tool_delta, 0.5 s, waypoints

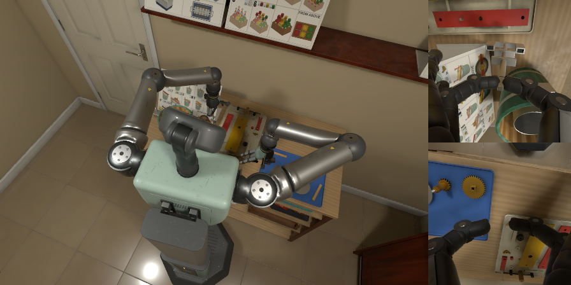R 273 1105 568, 0 100 -1, -99 0 15, 22, tips 0 -20 128, 23 103 129, 0 19 130, -23 102 130. L 27 1079 880, 3 100 4, -45 5 -89, 2, tips 0 12 129, 23 -78 145, 0 -7 131, -23 -78 145. Base. Camera 1327, 2 85 53, 100 -3 0

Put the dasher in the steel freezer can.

R500496501499500500499t500500500i500500500m500500500r500501499 L503499500500499500498t500495498i500500500m500509495r500500500 B500499499
